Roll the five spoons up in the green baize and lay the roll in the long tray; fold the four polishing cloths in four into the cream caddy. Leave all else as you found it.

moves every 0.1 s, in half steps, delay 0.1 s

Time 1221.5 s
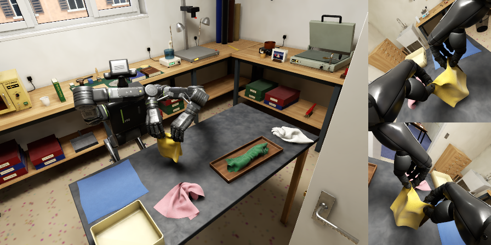C533 R462656471513598485513483402000t518542623i527556626m505557626r488551620l472551609e377602476 L481656464481598495568517572000t516457622i516443626m504445624r488453619l472448609e510641555

R501492479493470502500 L507490503491468501500e523492541
R503492480493470502500 L507490503491470501500
R503492480494470500500 L507492503491470501500
R506490479492470499500 L506492502491470501500
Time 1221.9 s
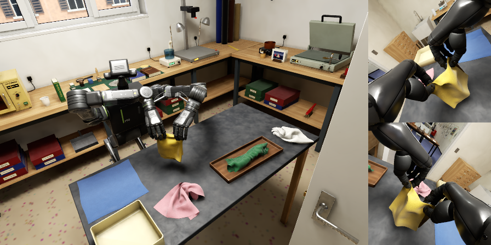C533 R463655466514597483533479408000t518542623i527556626m505557626r488551620l472551609e371604472 L483655464482597486551521583000t516457622i516443626m504445624r488453619l472448609e514640563

R504490478492470499500e468510482 L506492502492470499500
R506490479492470499500e468512482 L503490503492470499500
R506490479493470497500e469516480 L503490503492470499500
R506492479493468497500e470520478 L503492503492470499500
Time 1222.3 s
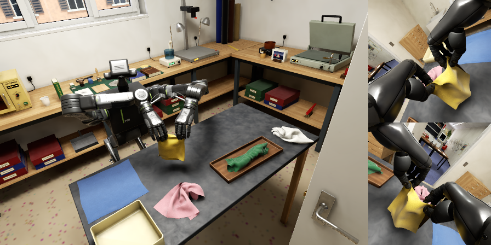C533 R464654463518597481549475417000t518542623i527556626m505557626r488551620l472551609e367606469 L485654464485596478535526590000t516457622i516443626m504445624r488453619l472448609e516638568

R508492479493470497500 L502490501493470497500
R508494479493470497500 L501490503493470497500
R508492479494470498500 L501490503493470497500
R508492479495470496500 L501492503493470497500
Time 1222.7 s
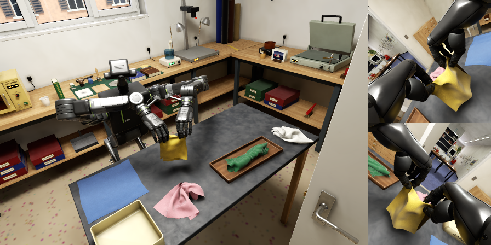C533 R466653458523595481565470430000t519542623i527556626m505557626r488551620l472551609e361610466 L486652464492595471516530594000t516457622i516443626m504445624r488453619l472448609e517634573

R508490479493470495500 L500492500494470498500e493472508
R510492480493470495500 L500492500494470498500e489470500
R509492482493472495500 L498492499495472496500
R508492484495476496500 L497492501495476496500
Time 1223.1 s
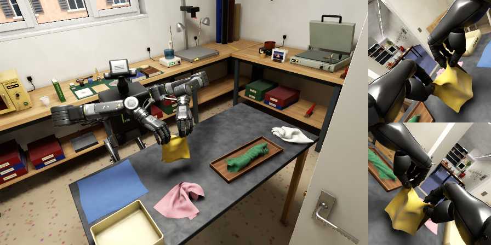C533 R469651453529594482578466448000t519542623i527556626m505557626r488551620l472551609e356616461 L487651463501594465495535594000t516457622i516443626m504445624r488453619l472448609e515628575

R504494489497484497500 L499494502497482497500
R502496494499490497500 L499494502496488499500
hold
R500498500
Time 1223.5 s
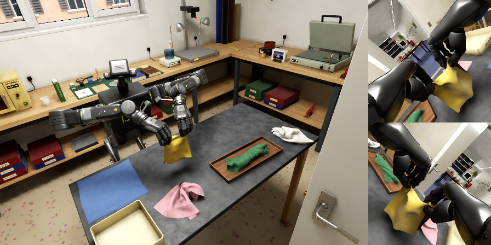C533 R470651451533593484582463457000t519542623i527556626m505557626r488551620l472551609e355618460 L487650463506593463486537592000t516457622i516443626m504445624r488453619l472448609e515626574

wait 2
Rm500488494
hold
B500498500
B500492500
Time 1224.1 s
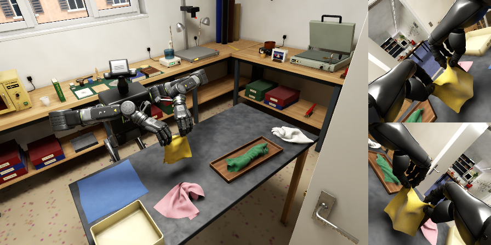C533 R470651451533593484583463457000t519542623i527556626m505557626r488551620l472551609e355618460 L487650463506593463485537592000t516457622i516443626m504445624r488453619l472448609e515626574

B501483500
B502472500
B503462500
B503453500
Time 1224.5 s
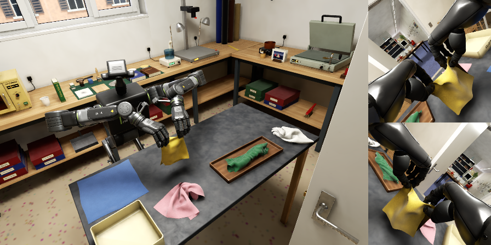C533 R466650448533593484583463458000t519542623i527556626m505557626r488551620l472551609e349618455 L482650460506593463485538591000t516457622i516443626m504445624r488453619l472448609e509626570

R496498500500498500500 B503446500
B503441500
R499496504 B504437500
B504435500
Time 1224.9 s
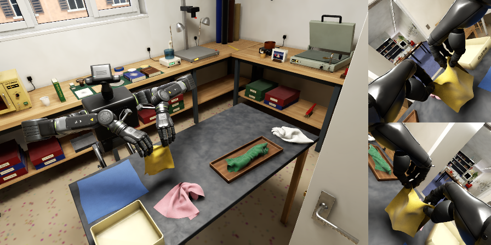C533 R448651433533593484583463458000t519542623i527556626m505557626r488551620l472551609e332618441 L464650445506593463485537592000t516457622i516443626m504445624r488453619l472448609e492626555

B504435501
B504435501
B504439500
B503444500
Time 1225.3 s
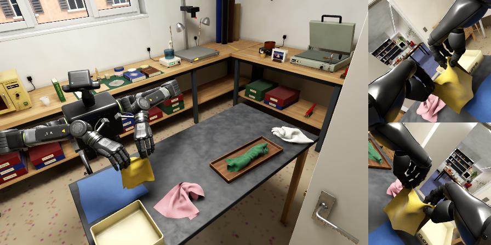C533 R426651415533593484583463458000t519542623i527556626m505557626r488551620l472551609e311618423 L443650427506593463485537592000t516457622i516443626m504445624r488453619l472448609e470626538

B503451500
L502498505500500500500 B503459500
B502468500
B501477500
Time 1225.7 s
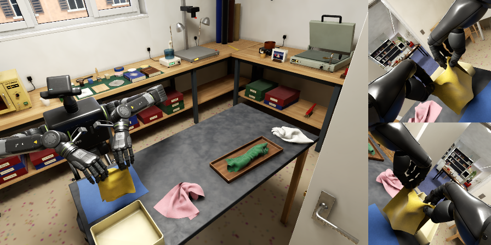C533 R409651400533593484583463458000t519542623i527556626m505557626r488551620l472551609e294618409 L425650412507593463485537592000t516457622i516443626m504445624r488453619l472448609e454626524

B501488500
hold
hold
hold
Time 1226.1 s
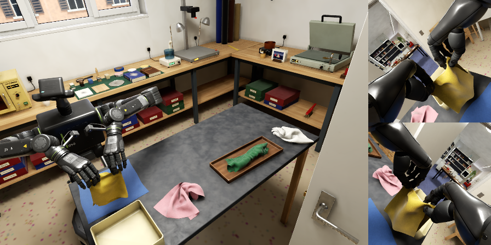C533 R404651396533593484583463458000t519542623i527556626m505557626r488551620l472551609e290618405 L421650408507593464485537592000t516457622i516443626m504445624r488453619l472448609e449626520

hold
hold
hold
hold
